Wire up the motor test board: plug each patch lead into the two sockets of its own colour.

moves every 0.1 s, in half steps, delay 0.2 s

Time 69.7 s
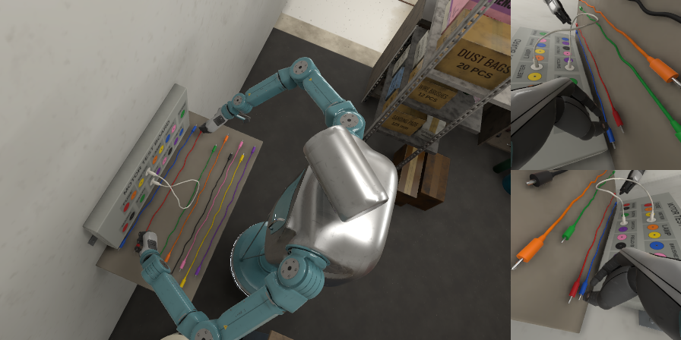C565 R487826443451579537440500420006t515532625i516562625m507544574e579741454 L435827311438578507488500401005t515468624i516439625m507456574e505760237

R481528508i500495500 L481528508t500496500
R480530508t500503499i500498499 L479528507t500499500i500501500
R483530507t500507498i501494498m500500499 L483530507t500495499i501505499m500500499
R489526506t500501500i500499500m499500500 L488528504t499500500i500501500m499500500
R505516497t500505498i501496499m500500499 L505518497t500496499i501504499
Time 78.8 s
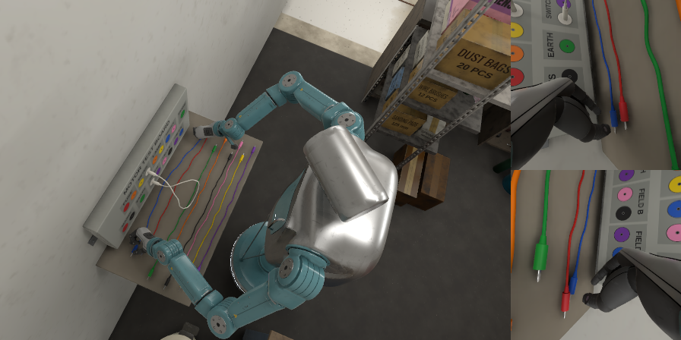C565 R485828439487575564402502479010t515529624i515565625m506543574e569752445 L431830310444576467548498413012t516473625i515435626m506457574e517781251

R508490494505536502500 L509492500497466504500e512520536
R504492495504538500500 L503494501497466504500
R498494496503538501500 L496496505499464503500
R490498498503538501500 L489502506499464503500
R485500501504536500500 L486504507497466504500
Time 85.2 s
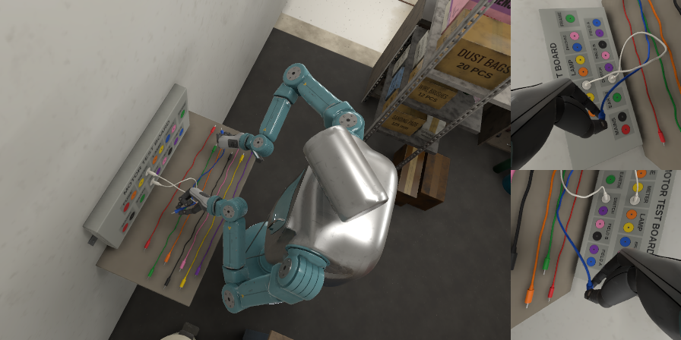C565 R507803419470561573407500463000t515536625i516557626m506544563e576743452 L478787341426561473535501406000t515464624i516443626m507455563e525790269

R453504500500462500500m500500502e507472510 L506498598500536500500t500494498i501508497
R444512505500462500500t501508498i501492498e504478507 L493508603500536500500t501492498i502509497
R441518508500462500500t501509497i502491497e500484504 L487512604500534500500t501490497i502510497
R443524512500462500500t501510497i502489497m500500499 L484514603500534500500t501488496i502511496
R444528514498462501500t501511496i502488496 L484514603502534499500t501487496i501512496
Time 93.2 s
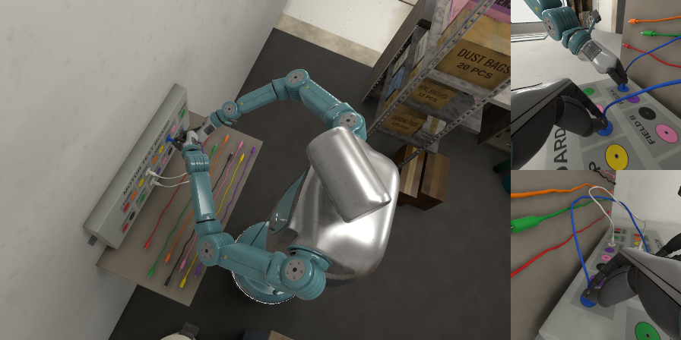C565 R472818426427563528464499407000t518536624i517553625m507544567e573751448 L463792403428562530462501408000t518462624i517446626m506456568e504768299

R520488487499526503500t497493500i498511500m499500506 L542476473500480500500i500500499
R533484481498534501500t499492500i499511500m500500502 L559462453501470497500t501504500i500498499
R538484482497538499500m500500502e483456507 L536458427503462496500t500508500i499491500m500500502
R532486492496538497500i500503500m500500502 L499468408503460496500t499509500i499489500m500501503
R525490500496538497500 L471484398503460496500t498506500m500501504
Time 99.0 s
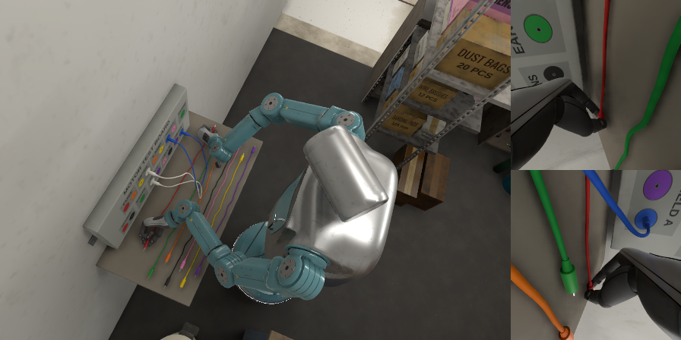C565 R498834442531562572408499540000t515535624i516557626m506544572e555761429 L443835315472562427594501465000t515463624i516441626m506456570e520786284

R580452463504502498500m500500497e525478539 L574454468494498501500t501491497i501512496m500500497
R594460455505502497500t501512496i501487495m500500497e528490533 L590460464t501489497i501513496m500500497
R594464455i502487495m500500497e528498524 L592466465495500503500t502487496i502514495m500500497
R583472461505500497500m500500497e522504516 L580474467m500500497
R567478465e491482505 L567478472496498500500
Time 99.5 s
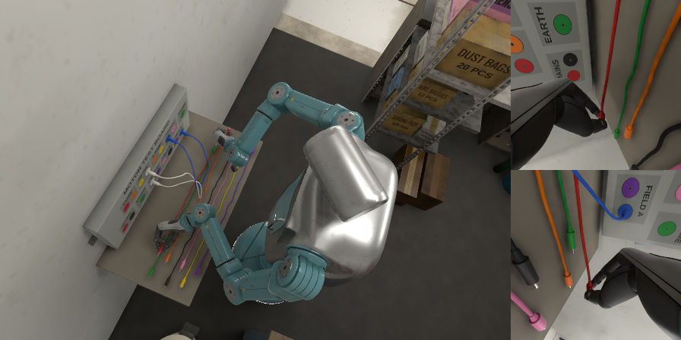C565 R519822432532559574408499540000t515535624i516557626m506544568e562757438 L463824307471560425593501465000t515464625i516442626m506456565e529791270

R561482466m500500497e439438487 L559482476496498500500m500499498
R570476461503502496500e396400457 L569478473495498503500e549510472
R588466461506502495500e388400428 L583474465495498503500e580516476
R584448463507500496500m500501498e405410414 L591468463494500501500t501488496i501512496e605516481
R565430464507498496500e427420416 L591462466494500501500t501487495i501513495e612510486
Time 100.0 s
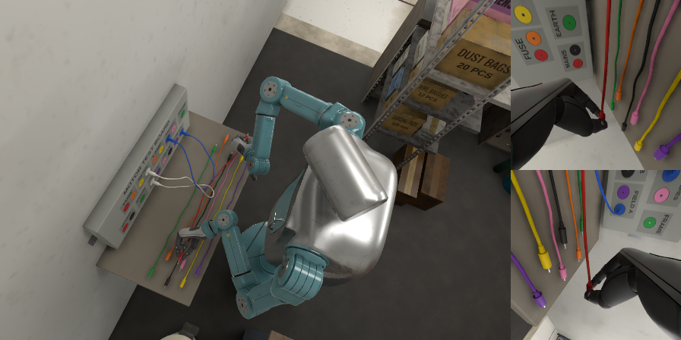C565 R536817423532557576408500539000t515535624i516557626m506544564e546741431 L480818300471557424594501465000t515464625i516442626m506455563e543794261

R517418477505494497500e456416446 L560446477495504503500e593504496
R469414492504488498500e485412485 L523428492495512503500e550502505
R435416496502484499500 L479424511496518500500
R422422493500480500500t502508498i501491497 L443434525497522499500t501490497i502510497
R420438472499476498500t502505499i501494499 L430452530500526500500t501492498i501508498
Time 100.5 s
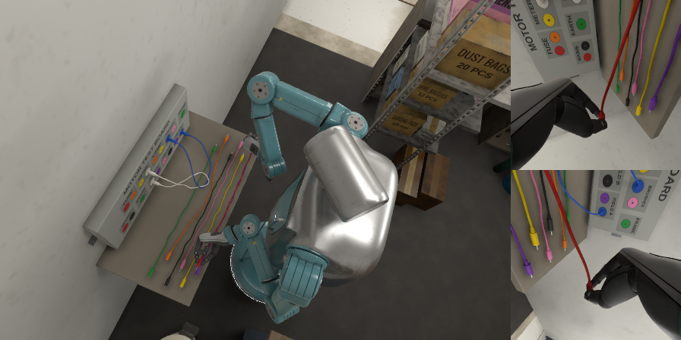C565 R535794418524554581404499528001t515535624i516557626m506545563e537718421 L489801297462554425590501455000t515464624i516442626m506455563e559796260

R421454449499470498500t502506498m500499501 L432470529500532500500t501493498
R426472428500468500500i501494498m500499502e483468450 L439486525499536498500t501491497i501509497m500500501
R433486415498466501500e479482443 L446496522501536497500t501489497i502510497
R437494409497464499500e480486440 L451506519502536499500t501488496i502511496
R440496407496464497500e484496452 L457510518502536499500t501487496i502513496m500500499
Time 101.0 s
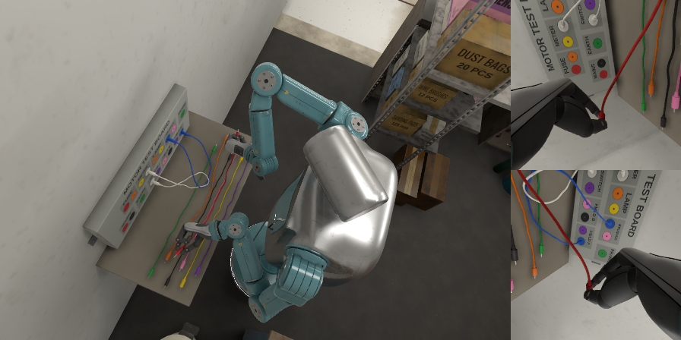C565 R516785404504554584400500504001t516535624i516558626m506544564e535705412 L473796304445555437575499434001t515464624i516442626m506455564e546795258

R443498408497464499500t501507498i501492497m500500501e487522475 L461514516501536497500t502486495i502514495
R441498409497466499500t500508498i501490497e490544498 L461516516501536497500e482486471
R438498411497466499500t500510498m500500499e493552504 L459518517501536497500t501487496e464474449
R438496413497464499500t501511497i502489497e494552501 L461518516501536497500
R439498410497464499500t501512496i502487496m500501498e495554498 L462518513501536497500
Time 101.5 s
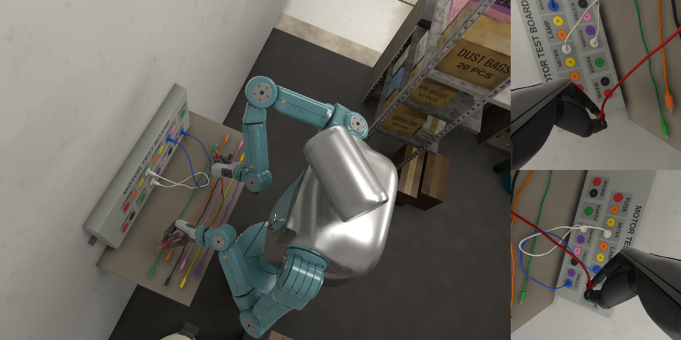C565 R499784379478556580404502473001t515535624i516557626m506544565e531711406 L461799309429557459549499413000t515463624i516442626m506455563e539790247

R439498410497464499500i502486495e496558497 L462518513501536497500
R438498413497464499500e498560496 L460518514501538497500
R437500413496464500500m500500499e500562491 L460522514501538497500
R433504415496464500500t502512496e502562490 L462524513501536497500
R428506423497464499500e505564488 L464524512501536497500
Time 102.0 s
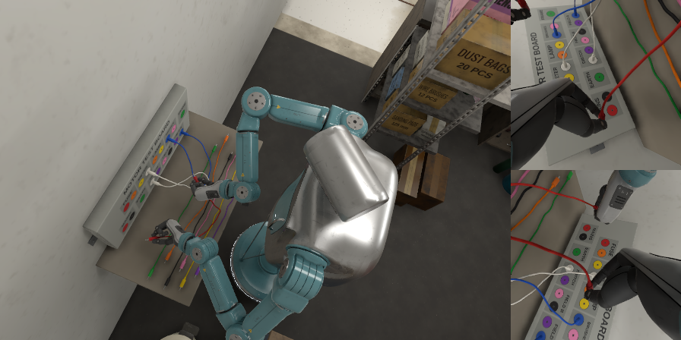C565 R482783355455558568417502444001t515535624i516557626m506545563e530726404 L451805314420558484518498402000t515464624i516442626m506455563e527779236

R421512431497462499500e508568485 L465528511501536497500
R416518438497462499500e510562484 L467532510502536495500
R412524449497464499500e511560478 L470534511502536495500
R412524456496466500500e512554471 L472530510501536497500
R425522469496470500500e507536474 L479526511501530497500e431424511
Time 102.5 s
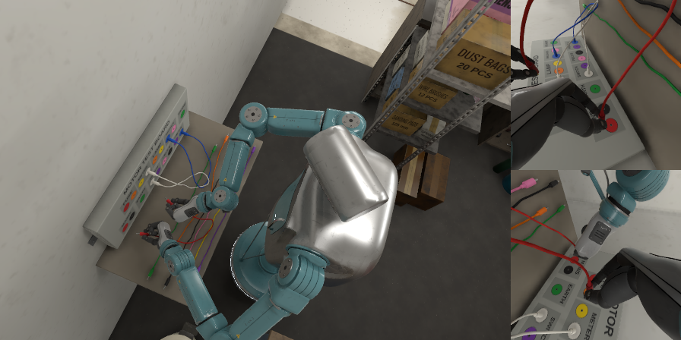C565 R458787335436560547442502419001t515535624i516557626m506545563e532742398 L441813318422561513483499402000t515464624i516442626m506455563e513765231

R443518487497476499500e502514483 L482516505501520497500e440430515
R457516495497482499500e501508488 L478514498497510499500t502488496i502511496e465466516
R461512498498484501500e502508486 L480512497497508499500t502490497i502510497e503520514
R464510501498486501500t501510497i502490497e499504485 L491512505501512497500t501493498i501506498m500500501e523552513
R467508506500488500500t501507498i501493498 L493510504503514496500t501492498m500501502e522548516
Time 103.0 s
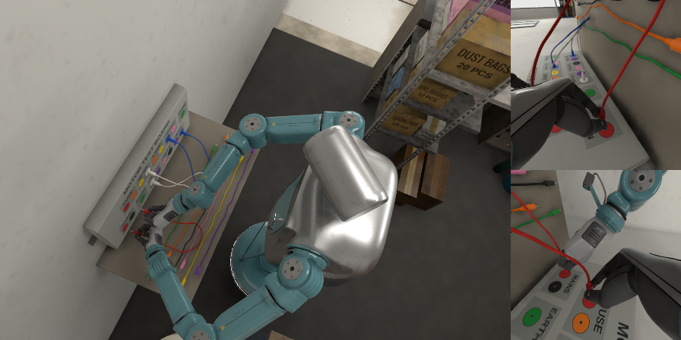C565 R444791331428561533458501409001t515535624i516557626m506545563e533747392 L435817319425562524468499405000t515464624i516442626m506455563e502755235

R474508507499492498500t501506498i501495498m500499501 L495506503502510499500
Ri501494498m500499502 Lm500501502
Lt501493498i501508498
Rm500500502 L500502500
hold
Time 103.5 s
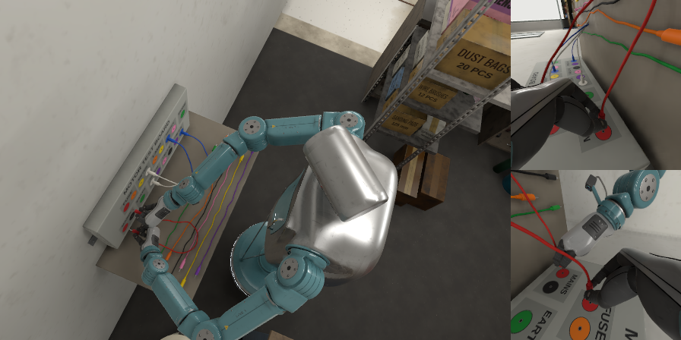C565 R439792332427562530462500407001t515535624i516558626m507544565e532746390 L435818320427562529463500407000t515463625i516441626m506456565e505761237

hold
hold
R493500504498498496500 L495500503498502496500
R486500507496498493500 L488502504497504495500
R481498508496498493500 L484502504496502493500
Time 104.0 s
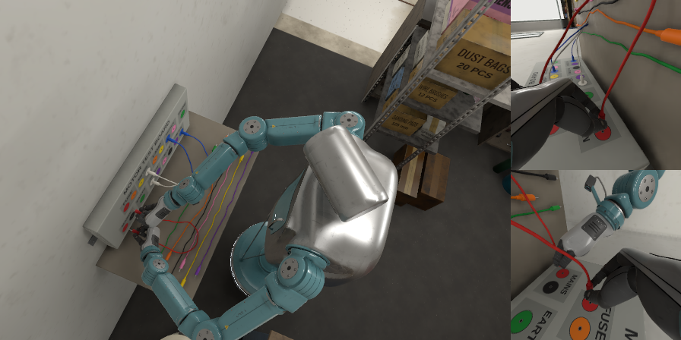C565 R439792332428563529463500407001t515535624i516558626m507544566e532745390 L434819320428563529463500407000t515463625i516441626m506456565e505762238

R483498507498498492500 L485502506498502492500
R485496506e499496485 L487500505
R487498505499500498500e501506488 L488498504499500498500
R491502505e501506493 L490498503
R493500504 L492500502
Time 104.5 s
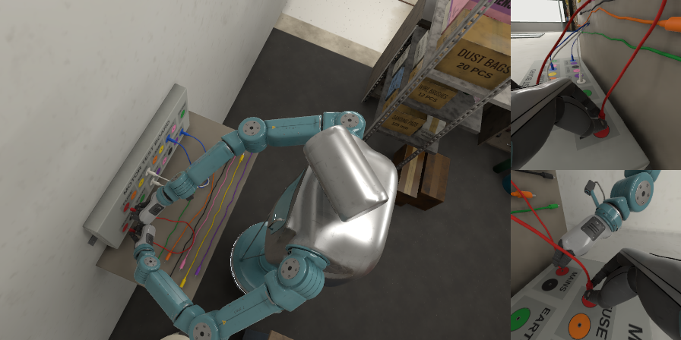C565 R435792334431567527464500407001t515535624i516558626m507544566e531743387 L431819321431567529461500408000t515463625i516441626m506456565e503762242

L495500503
hold
hold
hold
R495502503t500510497i501490497 L496500500t501489496i502511496
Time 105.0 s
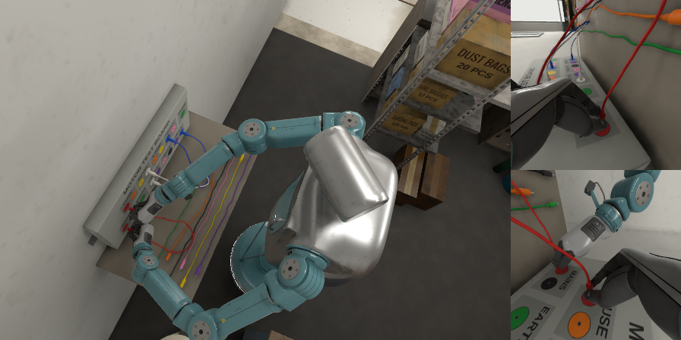C565 R434792334431567527464500407001t516535624i516558626m507544566e531743386 L430819322431567529461500408000t515463625i516441626m506456565e502762243

R493502504t501512496i502488496m500500499 L494500501t500488496i502512496m500499499
R493500504t501514495i502485495m500500498 L493500504t500487496i502513496m500499498
R494500505t501516495i502483494 L493500504t501485495i502516495
R492502506t501518494i503481493 L492500502t501483494i503518494
R490502507t502520493i504479492m500500499 L490500503t502481493i504520492m500500499
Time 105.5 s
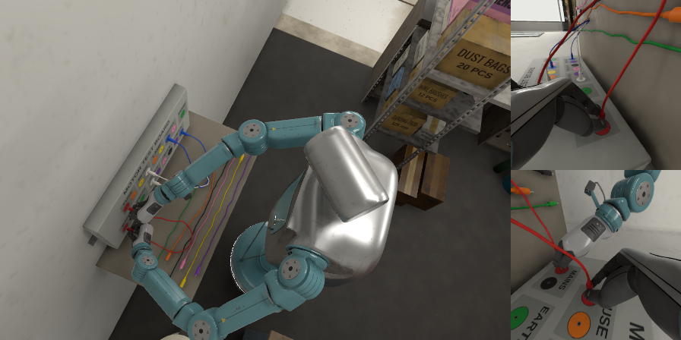C565 R433792334431567527464500407000t516536624i516557626m507545564e531743385 L429819322431567529461500408000t515463624i516442626m506455564e502762244

R489502510t502522491i505477490 L490500503t502479492i504522491
R488502511 L490500503t502477490i503524489
R488504511 L488500504
R489504513t501521492 L487500505i502523490
Lt503478491
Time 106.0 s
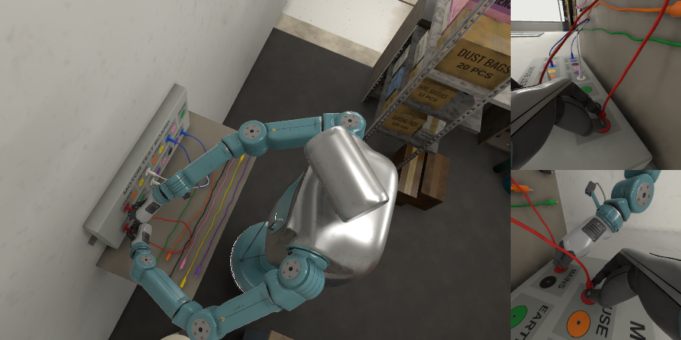C565 R432792334431567527464500407000t516537624i516557626m507545563e531743384 L428819322432567529461500408000t515462624i517442626m507455563e501762245

hold
hold
R493502508t500511496i502488496 L492502502t501488496i501512496
R495502507t500501500i500500501 L496502502t499500500i499500500
R497502504t500499500i500501500 L498502501t500501500i500499500
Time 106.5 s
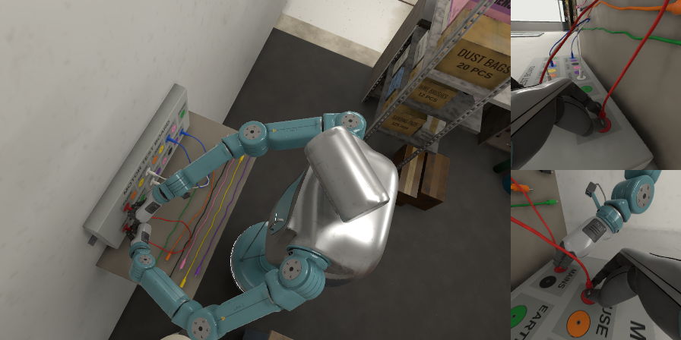C565 R432792335431567527464500407000t516537624i516558626m507545563e531743384 L428818322432567529461500408000t516463624i518442627m506455563e501762245

R501502502t500498500i500501499 L501502502t500501500i500499500
R512506496502500504500t500497500i500500499 L509504500502500504500t500502500i500498500
R520510494502502508500t500497500i500502499 L516508496501500506500t500502500i500498500
R522508491503502510500t500497500i500503499 L522508495502498508500t500503499i500497499
R520502492503502510500t500499500 L521504493505498509500
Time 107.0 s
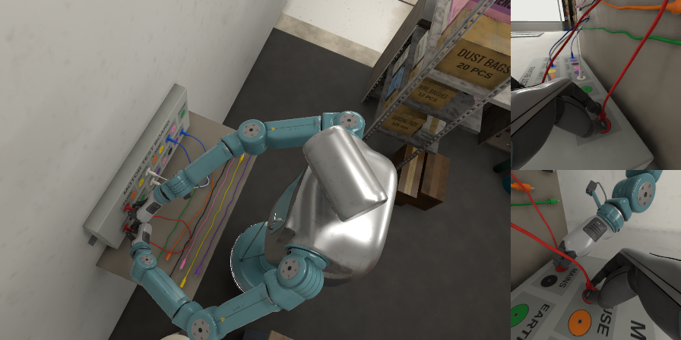C565 R435793334429564528463500407004t516533624i515561627m507545563e531745387 L429819322429564529461499408005t515467625i518439627m507455563e502763243

R512500494t500501500m500500502 L513502495
R505500497t500501500m500499505 Lt500499500i499499500m500500502
Rt499500500i500499500m500499504 Li499501500m500501505
Rm500499507 Lt500500501i498501500m500500506
Rt499501500i500496499m500500507 Lt500499501i499503500m500501509
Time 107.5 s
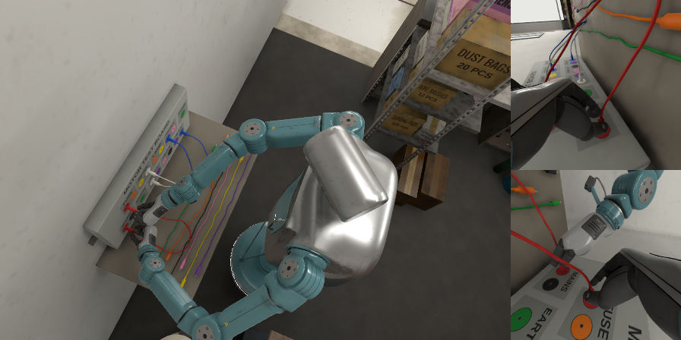C565 R437793333427561529463500407005t516533624i515563626m507543567e532748389 L432820321427561530462500407006t515467624i517437626m507456566e505764240

R500502500t499503501i500493500 L502498499t500496501i500506500
R501504502i501494500 Lt500495500i500506500
Rt500504500i501494500 Lt500494500i500507500
Rt500506500i500498500 Li501507500
R498500501t500506500 Lt500497499i501504499
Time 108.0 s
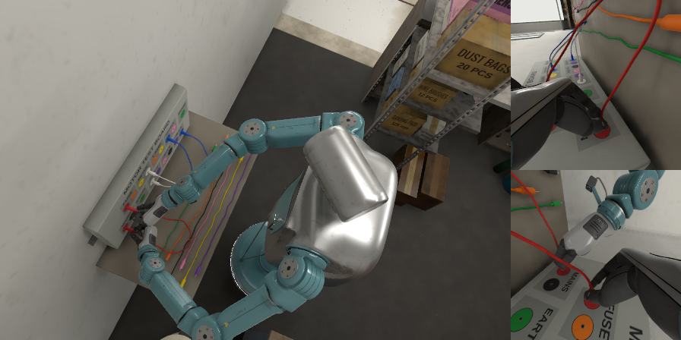C565 R437794333427561529463500407000t515536625i516557626m507543574e533748389 L432819321427562530462500407000t515464625i516443626m507457574e505764240

Rt500502499i500495499 L498500501t500493497i501507497m500500498
Rt501505498i502490497m500500499 L496500500t501491497i501506497m500500497
R496500502t501509496i503486495m500500497 Li501505497m500500497
R494500505t501515495i503484494 L492498502t500488497i501507497m500500497
R490498507i502485494m500500497 L488496504t500487497i501509497m500500497
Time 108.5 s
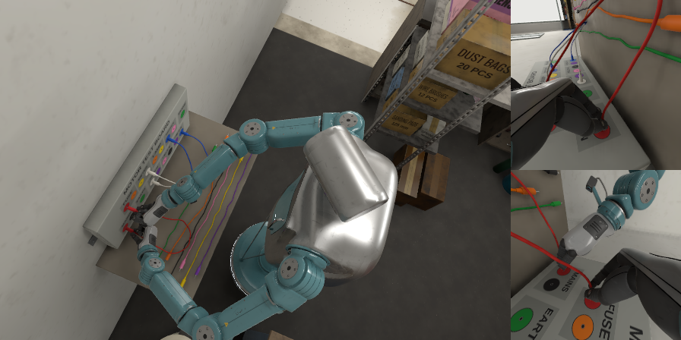C565 R437794333427561529463500407000t515537625i517554626m507544573e532748389 L432819321427562530462500408000t515464625i517447626m507456571e505764240

R484498513m500500497 L482494505t501487496i502511496m500500497
R478500518m500500497 L474494507t500490497i501509497m500500497
R471502526m500500497 L468494508
R467504531 L465494507
Rm500500497 L466492504
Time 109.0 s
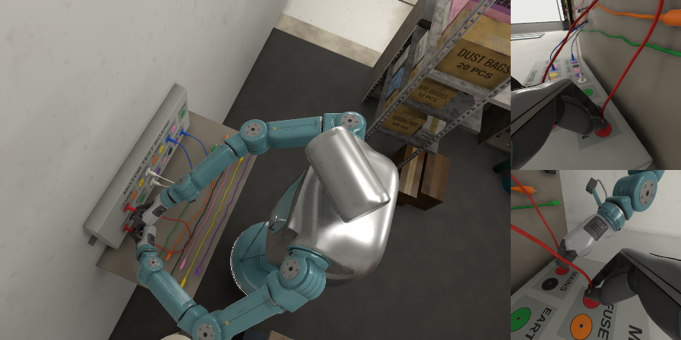C565 R435793334427562528464499407000t517538625i516553626m507544568e532747388 L431819322428563531461500408000t517462625i516445626m507456567e504764242

R475504529 Lm500500501
Rm500500497
hold
R478504527 L471494504t499493498i501507498
R496500513t499509497i501492497m500500501e498496510 L483494502500494504500t499498499i500502499
R513496500503508501500t498498499i499503499m500500507 L497494499500492504500t500501500i500499500e501484481
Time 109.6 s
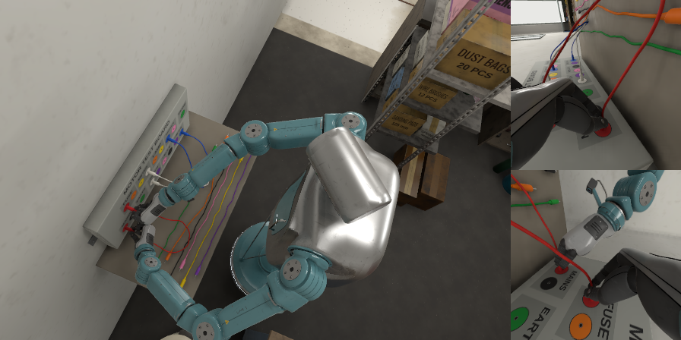C565 R435793334427562528464499407000t517538625i516553626m507544564e532746387 L431819322429563531461500408000t518462625i516445626m507456568e504764243

R529488494500510500500t499491500i499510500m500500506 L507492496501490502500i500499500
R538480491498512501500t499489500i499509499 L517488493501488502500t500502500i500498500
R544478493498512501500i499509499m499500502 L527488491500488500500t500503500i500498500
R541482492500512500500i500504500m499500502 L529492491502488499500t499506500i499494500m500500502
R538482500499514498500i500501500m500500502 L529490496504488498500t499508499i499491499
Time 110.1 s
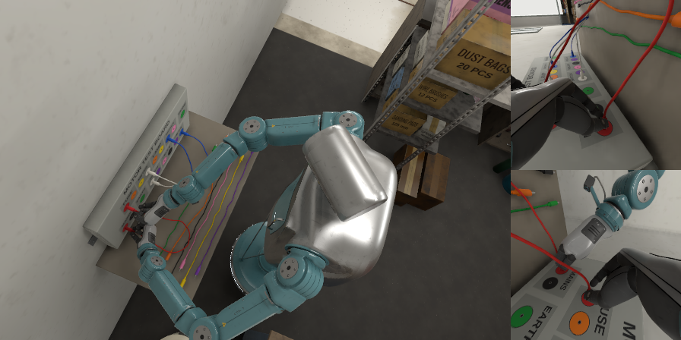C565 R442789333429562534456499410009t515530624i515565625m507544570e533748392 L434817320425562524469499405000t517465625i516443626m507456568e503758237

R550480521497518499500m500500502 L532482497503486496500t498506499i499493499m500499503
R561476543497522499500m500500502 L532476492501480497500m500500502
R565480559497524499500i500499500m500500502 L528468488502474499500t499501500m500500502
R564486575499528498500e521510561 L526460484502470499500m500500502
R563492587499530498500e524510564 L526458484501468497500m500500502e545538495
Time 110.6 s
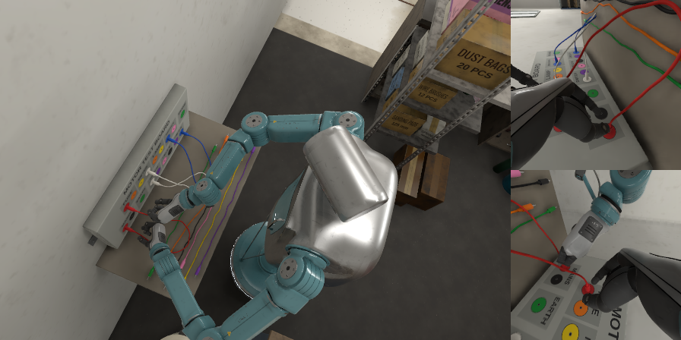C565 R455784338435563543444498417011t515528624i515566625m506543573e536752402 L441813319424563515482501402011t516472624i515435625m507456571e513764231

R563496591499530498500e529512564 L527460483501468497500
R563500594497530499500e534514561 L531468482502468499500m500500502
R561500595497530499500e538512559 L535478477502468499500
R561502595499530498500e539510557 L539486475501468497500
R561502595498530496500e542508555 L542492473501470497500
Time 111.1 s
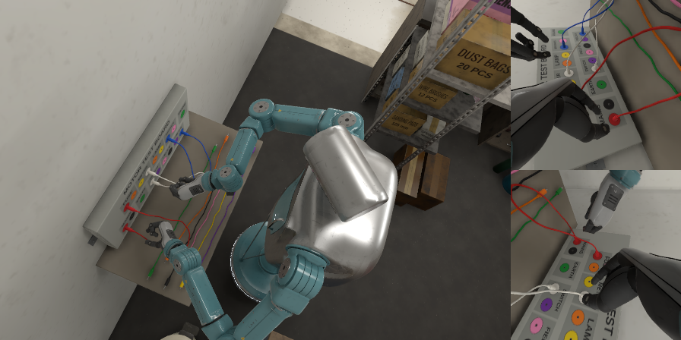C565 R474783364450565557423496437011t515528624i515565625m506543574e545755419 L450803312424565492513503401012t516472624i515434625m507456574e524773230

R559502596498530496500e546508553 L542498472501470497500
R561502595499532498500e547504552 L542504472501468497500
R561500595499532498500e549502551 L542512476501468497500
R561500595499530498500e554500551 L541518479501470497500
R559502596497530499500e556496552 L541522479501470497500
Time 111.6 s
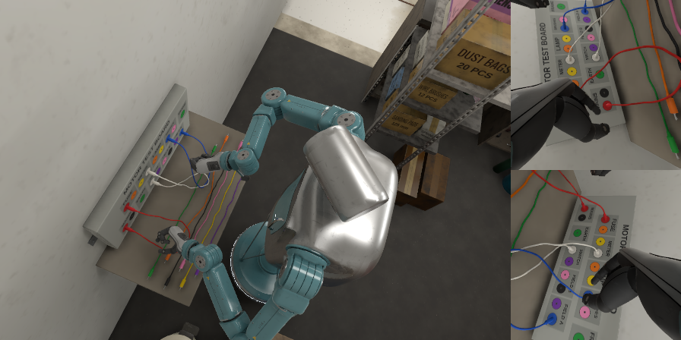C565 R489783387466566567410496458011t515528624i515565625m506543574e557756434 L460802305430567474538503407012t516472624i515434625m507456574e537781233

R559500596497530499500 L540526481501468497500
R562508589498532496500 L539530484501468497500
R567524580498532496500 L537534485501470497500
R570546560497534499500 L537536485501470497500
R570566538497534499500 L537538485501470497500
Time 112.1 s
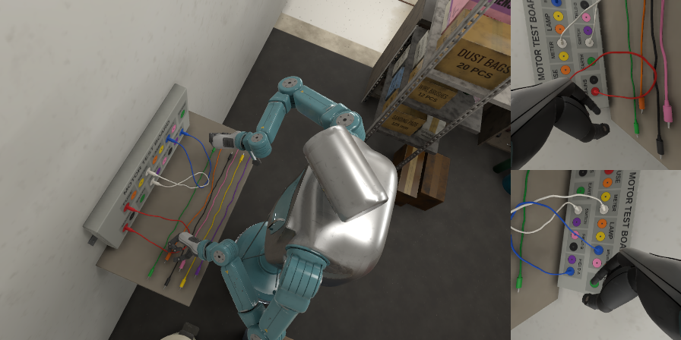C565 R506784412486569571401497484011t515528624i515565625m506543574e574756446 L471809299442569457562503422012t516472624i515434625m507456574e551789241

R568582518499532498500e537534492 L537538485501470497500e542514532
R568588509499530498500e531536486 L536538486501470497500e539510531
R566590506497528499500 L536538486501470497500e537510532
R565590504497528499500 L536536486501470497500
R564586505496528497500 L533534485501472497500
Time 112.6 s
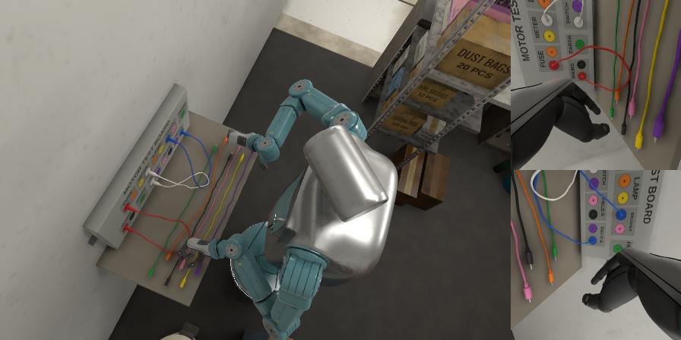C565 R527806420509571570401497515011t515528624i515565625m506543574e585765444 L483820294459571443583502444012t516472624i515434625m507456574e563793249

R556578504497526499500 L528528488501476497500
R547564503499520498500 L522522491501482497500
R533546503499514498500 L515516494499488498500
R519526501497508499500 L507508496500492500500
R507510501498504501500 L504504498
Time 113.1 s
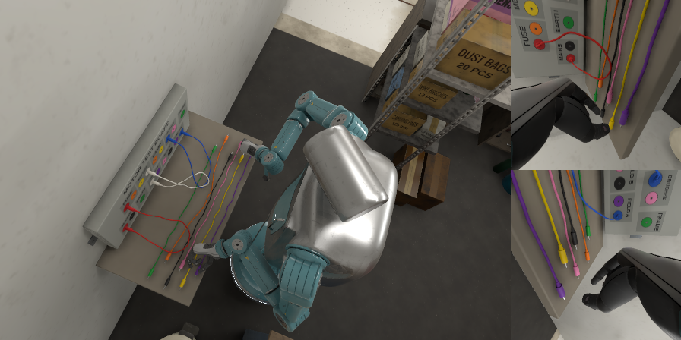C565 R541824421523571566406499535011t515528624i515565625m506543574e592773440 L490826291472572437592501461012t516472624i515434625m507456574e569794254

hold
L500500500
hold
R499508498504500498500 L501506502497500499500
R497520499507500496500 L502520504492502502500
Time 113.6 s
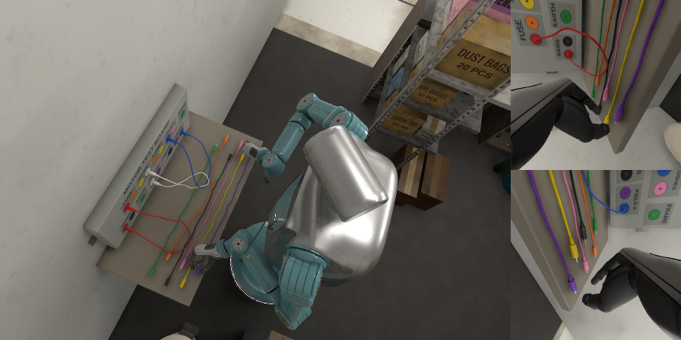C565 R543826421525572565407499537011t515528624i515565625m506543574e593773439 L491827291474572436593501463012t516472624i515434625m507456574e570794255

R497532499511500494500e484512482 L504532503488502504500
R499538498512500494500e482516478 L505538504487502505500e490500503
R499536498513500495500 L505536504487500505500e481502499
R499528498512500496500 L501530502489500506500e478504498
R500516500 L500518500e486502498
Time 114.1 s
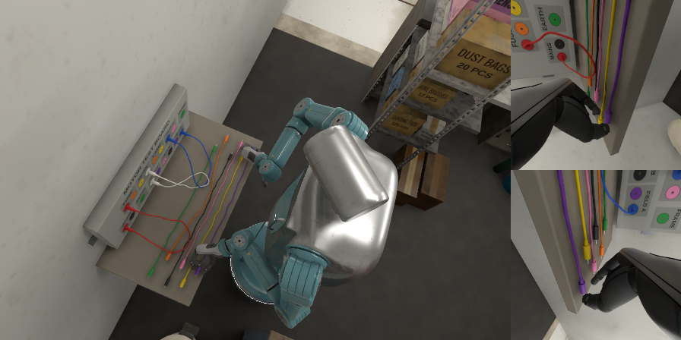C565 R542834421528564571407499537011t515528624i515565625m506543574e590777434 L491835291471564429592500462012t516472624i515434625m507456574e568794256

R500508500502500499500 L500508500498500501500
hold
Li500501500
Rt501501500 Lt502499500
Rt501505499i500496499m500500499 Lt501495500i500505500
R500502500i500495499m500500497
R500504500t501505499 L499506498i501506500
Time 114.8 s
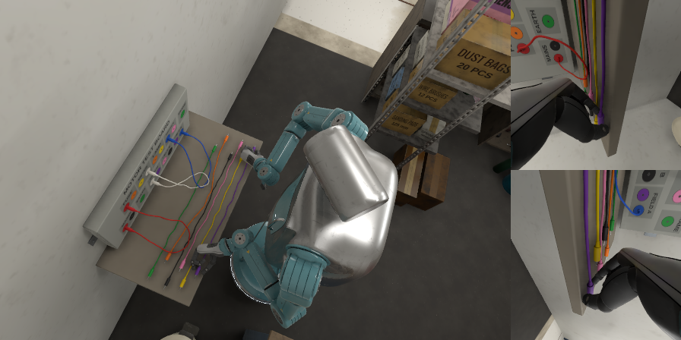C565 R542836421529562573407499537011t514528624i515565625m506543574e589778433 L491837292470562427592501462012t514472624i515434625m507456574e566795256

Rm500500497 L501506497t501495500i501507500
Rt501504499i500497499m500500497 Li501507500
Rt501505499i501495499m500500497 Lt501496500i501509499
Rt501506499i501494499m500500497 Lt501495500i501510499
Rt501505499i501493498m500500497 Lt501495500i502511498
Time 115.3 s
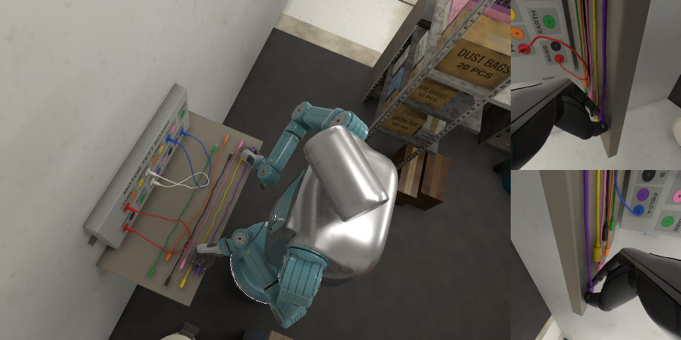C565 R542836421529562573407499537003t515534623i515562624m507544569e589779433 L491836292469562428592502462003t514466624i515438627m507456574e566795256

Rt501505499i501492498m500500497 Lt501499500
Rt501505498i501492497m500500497 Lt501496498i502511496m499500499
R502490499499498498500t501506498i501491497 L503494496t502491497i503515495m500500497
R499468498499496498500m500501498 L502470499501502497500t502487496i503518494
R493444499500488500500t501505499i501494499 L496438509499512498500t501488496i502513496m500500497
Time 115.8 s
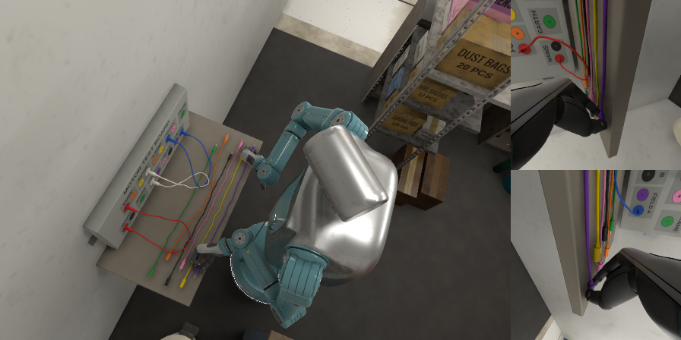C565 R542835421529562573407499537000t515537622i516559624m507544564e589778433 L491836292469562428592501462001t515465625i516443626m506456573e566795256

R486428498500476500500t500501500i500498500 L491414525499522498500t501492497i501508497m500500497
R478428498500468500500i500499500m500500501 L487406540500528500500t501493498i501507498m500500497
R470438495500466500500i500498500e491460534 L486408555500532500500t501492498i501508498m500500497e466502504
R462448493502466499500m500500502 L481416564498534501500i501508498m500500497
R454454490502466499500 L481422571498534501500
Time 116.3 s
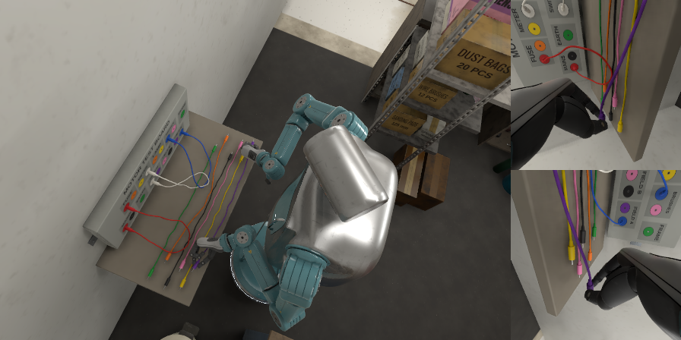C565 R537819420512562578401499516001t515536623i516560625m507544564e589770441 L488815300456562435583500444001t515465624i516443627m506456568e562795254

R449458488500466500500t500503500 L483426575500534500500
R446462488500464500500i500497499 L483426575500534500500
R444464489500464500500 L481426575500534500500e438500546
R443468487500466500500i501496499m500500501 L480428578500534500500e413492541
R442474485500466500500t500503499 L480438583501534502500e409486541
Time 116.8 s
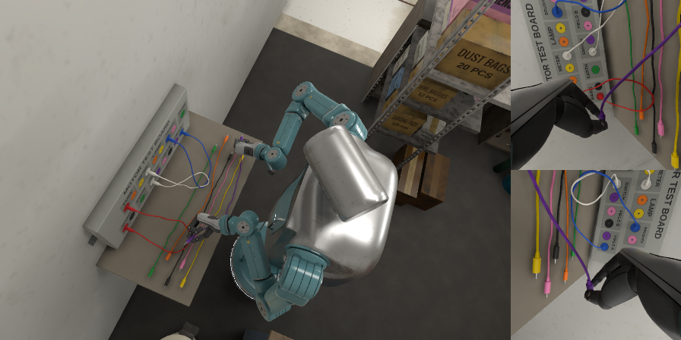C565 R524809417489561578401500487001t515536624i516560625m507544565e586761447 L483797318440562450564500423001t515465625i516443627m506456566e549796265

R441480486500464500500 L481450589500536500500e409478538
R439484487500464500500t500504499 L480464596500536500500m500500499e419474540
R439490487498466501500t500505499i500495499 L480478601500536500500t501491497i502509497e424468535
R438498485498466501500t500506498i500494498m500500499 L480492603500536500500t501490497i502510497m500500498e424462528
R437504483500464500500t501507498i501493498m500500498 L480500603502536499500t501489496i502511496e431460527
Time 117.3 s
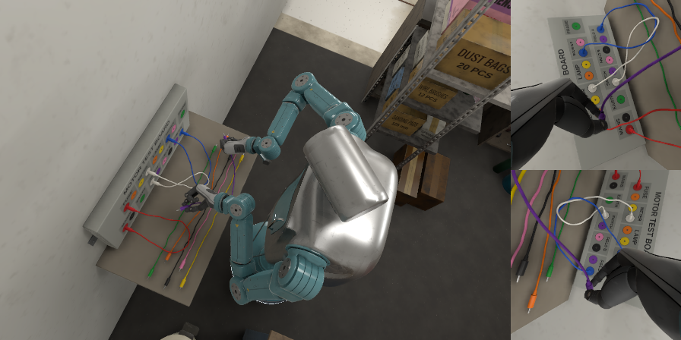C565 R508803413466561571410500456001t515536624i516559625m507544566e583754450 L477783343426561471536500407001t515465625i516443627m506456566e526790276

R437510483500464500500t501508497i501492497 L476514596502536499500t501488496i502512496m500499498e453470522
R437514488500464500500t501509497i501491497m500500498 L475530585502536499500t501487496i502514495e471480513
R440518493500464500500t501510497 L473552568502538499500t501486496e485488497
R442524497498464501500i502491497 L470574547500538500500m500500499e493498479
R445532504498464501500 L467594528500538500500t502487496e494498467
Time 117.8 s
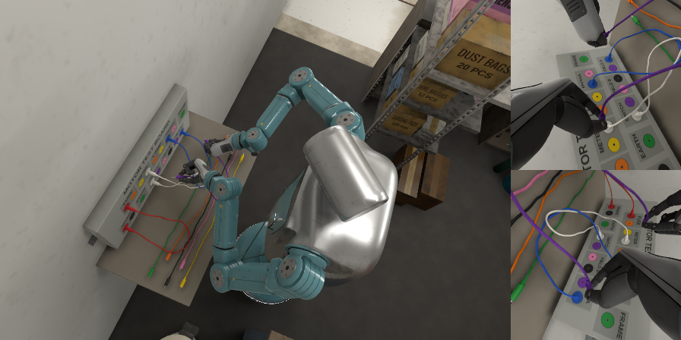C565 R488805409443561555431501428000t515537623i516559625m507545563e578750451 L471788370421561499501499400001t515465624i516443626m507455564e514783281

R448542513499464498500i502490497 L466604518502538499500
R456544519499466498500 L464600510502534499500
R462538518500470500500 L463590508502530499500
R472530515500478500500t501508497i501492497 L465568507500524500500
R481520510500484500500t501504499i500496499 L470544507500516500500t501487496i502516494
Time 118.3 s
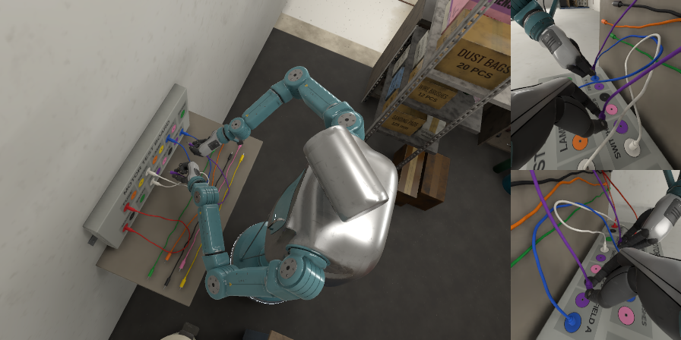C565 R476814411430561537453501412000t515537624i516559625m507544563e573749449 L463810376424561521473499404001t515465625i516443626m507455563e510780274

R489512506498490501500t501503499i500497499m500500501 L482524505499510498500
L492510502t501491497i502512496
Rm499500502 Lt501494498i502509497m500500501
R500500500t500504499i500496499
Lm500501502
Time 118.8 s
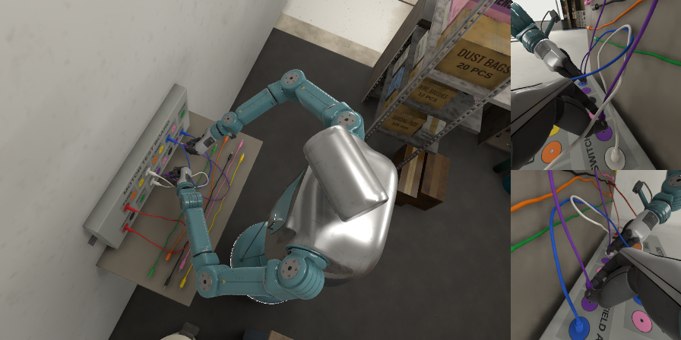C565 R472818413426561529463500407000t515536624i516559625m507544564e571751447 L458818378427562529462499407001t515466625i516444626m507455563e505775276

Lm500501502
hold
R494500501499500494500 L498500501502498499500
R487498505495500487500 L493502504502496499500
R480496508492500481500 L489504506500494500500
